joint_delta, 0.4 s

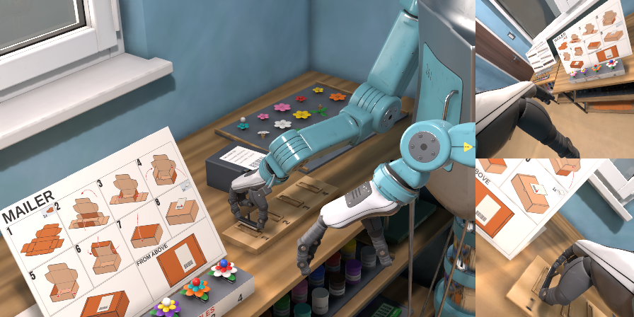R joints 27 -1 -39 80 -25 -94 84, 488 -112 49, 0 0 -100, 66 -75 0, 31, tips 15 15 124, 15 78 125, 6 44 66. L joints 39 98 -42 129 68 -47 37, 409 387 294, 0 1 -100, -99 12 0, 96, tips 15 12 123, 21 -106 124, 4 -106 125. Torso joints 332. Base. Camera 654 1257 971, -9 -87 -49, -99 13 -4

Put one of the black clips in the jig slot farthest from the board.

R510502485474512509524485t500506499i501493499m500500500 B500500500
